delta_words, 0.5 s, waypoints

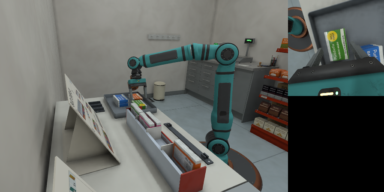R -22 389 1090, 14 94 -31, -92 1 -39, 88. Base. Camera 455, 1 33 94, 100 -3 0

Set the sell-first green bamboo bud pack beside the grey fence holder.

R left 1 down 21 away 5 cw 1 B500500500
